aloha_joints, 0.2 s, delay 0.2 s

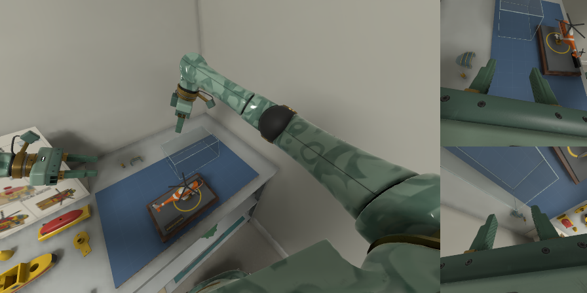R joints 82 7 -54 55 105 -109 0, 624 -27 1029, 9 36 -93, -97 25 1, 56. L joints 51 48 -34 74 137 -95 137, 555 278 982, 16 -80 -58, -98 -19 0, 56. Torso joints 339. Base. Head -19 46. Camera 143 -27 1376, 66 -23 -72, -32 -95 0
[0.892, 0.839, -0.585, 1.288, 2.392, -1.653, 2.392, 0.51, 1.430, 0.120, -0.950, 0.957, 1.837, -1.895, -0.005, 0.51, 0.339, 0.000, 0.000, 0.000, -0.331, 0.801]

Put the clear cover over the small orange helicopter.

[0.890, 0.841, -0.584, 1.294, 2.390, -1.649, 2.393, 0.51, 1.429, 0.122, -0.950, 0.962, 1.838, -1.896, -0.001, 0.51, 0.339, 0.013, 0.010, -0.147, -0.329, 0.801]
